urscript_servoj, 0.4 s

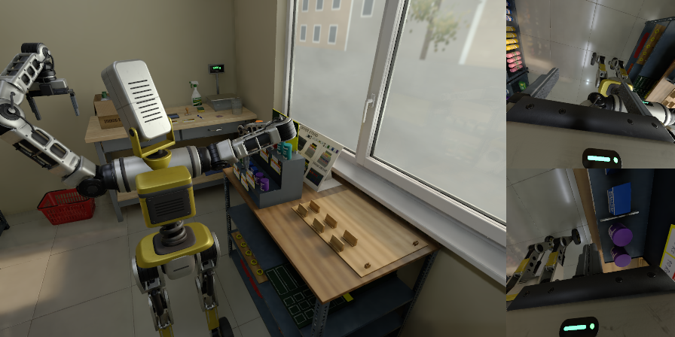R joints 41 116 -51 126 -78 74 17, 254 -442 209, 0 0 -100, -3 -100 0, 0. L joints 8 146 26 85 -29 116 -159, 271 299 584, 0 0 -100, 0 -100 0, 110. Torso joints 464. Base. Camera -903 51 874, 80 -37 -48, -42 -91 0
servoj([0.7166, 2.0286, -0.8866, 2.2034, -1.3591, 1.2862, 0.2986]) # right
rq_move(255) # right
servoj([0.1384, 2.5552, 0.4613, 1.4853, -0.4978, 2.0224, -2.7753]) # left
rq_move(0) # left
set_torso([0.464])
set_base([0.000, 0.000, 0.0000])

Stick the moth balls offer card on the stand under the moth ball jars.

servoj([0.6462, 1.9634, -0.9949, 2.1912, -1.4944, 1.1466, 0.3508]) # right
